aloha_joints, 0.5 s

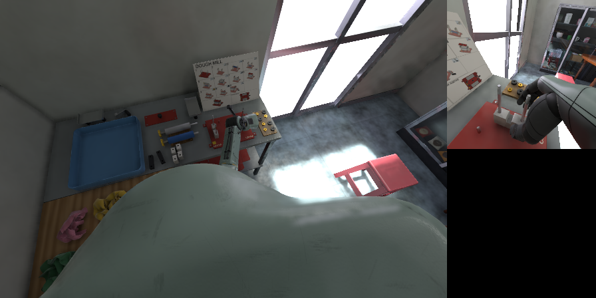R joints 28 18 70 -30 -52 85, 633 -364 880, 44 -3 -90, -5 -100 1, 47, tips 19 23 149, 31 89 150, 8 89 150, -13 48 80. Torso joints 791. Base. Camera 90 -22 1751, 43 -15 -89, -34 -94 0
[0.487, 0.308, 1.216, -0.532, -0.913, 1.484, 0.41, 0.019, 0.023, 0.149, 0.031, 0.089, 0.150, 0.008, 0.089, 0.150, -0.013, 0.048, 0.080, 0.791, 0.000, 0.000, 0.000]

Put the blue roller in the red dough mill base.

[0.423, 0.252, 1.627, -0.380, -1.195, 1.110, 0.44, 0.020, 0.022, 0.149, 0.031, 0.091, 0.150, 0.008, 0.091, 0.150, -0.013, 0.048, 0.080, 0.791, 0.000, 0.000, -0.001]
